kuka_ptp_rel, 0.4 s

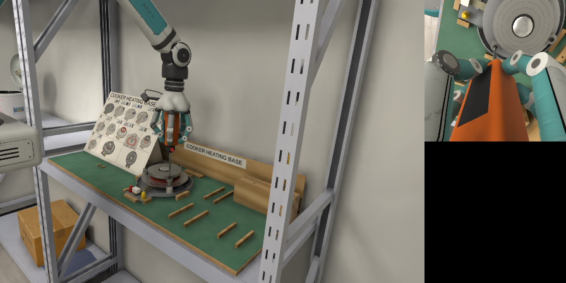R joints 11 24 110 1 47 20, 541 -92 209, -2 1 -100, 85 -53 -3, 41, tips 0 -28 146, 25 -10 146, 17 23 145, -18 23 145, -25 -10 146. Torso joints 839. Base. Camera -56 -703 451, 77 58 -28, 62 -78 6

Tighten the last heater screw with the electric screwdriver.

PTP_REL {A1 0.00, A2 -0.18, A3 0.01, A4 0.00, A5 0.16, A6 0.00}
GRIP(26.2)
